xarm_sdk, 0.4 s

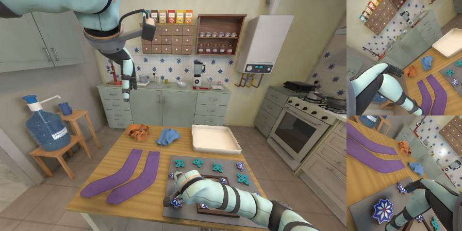R 428 -73 103, 0 -1 -100, 100 8 0, 81, tips 13 -10 103, 18 89 104, 3 90 105. L 463 68 527, 0 0 -100, -100 0 0, 81, tips 13 10 103, 18 -89 104, 3 -90 105. Base. Camera 149 -3 622, 87 -13 -48, -13 -99 2
right.set_servo_cartesian([427.5, -72.5, 103.2, -179.8, 0.5, 94.3])
right.set_gripper_position(850)
right.move_thumb(12.6, -10.4, 103.3)
right.move_index(17.8, 89.1, 104.3)
right.move_middle(3.4, 89.7, 105.3)
left.set_servo_cartesian([463.0, 68.1, 526.8, 180.0, 0.1, -90.0])
left.set_gripper_position(850)
left.move_thumb(12.7, 10.3, 103.3)
left.move_index(17.8, -89.0, 104.3)
left.move_middle(3.4, -89.5, 105.2)
base.move(0.0, 0.0, 0.0)

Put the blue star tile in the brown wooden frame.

right.set_servo_cartesian([424.8, -70.8, 98.6, -180.1, 0.1, 93.6])
right.move_thumb(12.6, -10.3, 103.3)
right.move_index(17.8, 89.0, 104.3)
right.move_middle(3.4, 89.6, 105.3)
left.set_servo_cartesian([463.1, 68.1, 526.6, 179.9, 0.0, -90.0])
base.move(-0.1, -0.2, 0.0)
